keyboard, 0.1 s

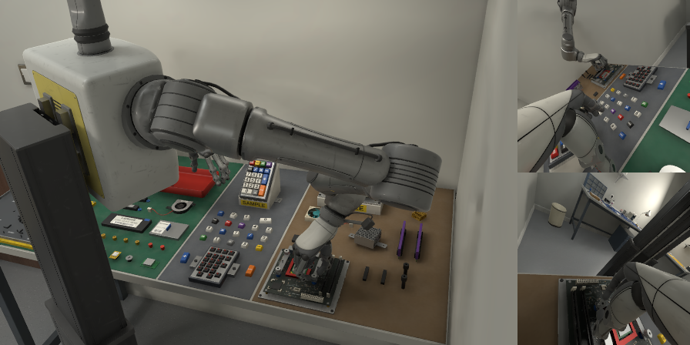R 76 844 909, -2 100 -1, -87 -2 -49, 10, tips 17 32 123, 18 69 124, 7 47 80, -11 44 71. L -215 747 1274, 0 100 0, -76 0 65, 104, tips 9 10 133, 25 -112 135, 7 -113 135, -11 -113 131. Base. Camera 880, -4 51 86, 100 7 0

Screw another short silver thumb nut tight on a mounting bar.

R> d1 x1
